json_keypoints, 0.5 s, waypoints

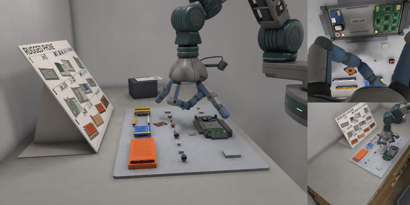R 498 116 51, 1 0 -100, 68 73 0, 1, tips 0 -9 128, 126 0 136, 0 10 128, -125 0 137. Camera 524 933 286, 9 -97 -24, -100 -8 -4
{"arm": {"points": [497.0, 116.6, 170.7, 491.0, 108.6, 50.6, 505.2, 123.7, 50.7], "thumb": [0.0, -9.4, 127.7], "index": [126.4, 0.0, 135.7], "middle": [0.0, 10.3, 128.2], "ring": [-125.4, 0.0, 136.7]}}

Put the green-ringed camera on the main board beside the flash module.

{"arm": {"points": [434.1, 171.3, 167.2, 433.3, 160.9, 47.2, 435.3, 180.8, 47.1], "thumb": [0.0, -6.6, 124.5], "index": [126.3, 0.0, 135.8], "middle": [0.0, 4.4, 122.5], "ring": [-125.6, 0.0, 136.8]}}
